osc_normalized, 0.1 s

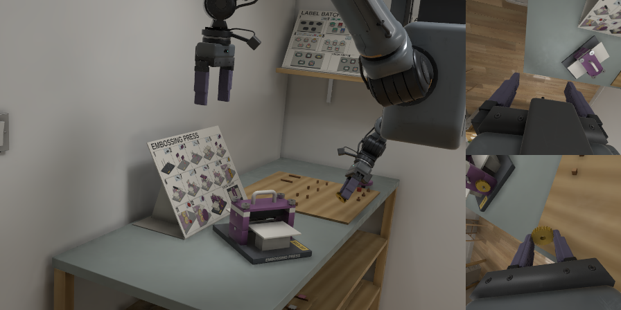R 283 -379 928, 25 56 -79, 50 -77 -39, 40. L 432 315 1300, 0 0 -100, 0 -100 0, 94. Base. Camera -181 1391 1459, 44 -87 -23, -88 -47 8

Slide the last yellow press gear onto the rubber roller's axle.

[0.021, 0.177, 0.019, 0.053, -0.135, 0.041, 0.99, 0.000, 0.000, 0.000, 0.000, 0.000, 0.000, -1.00, 0.000, 0.000, 0.000]
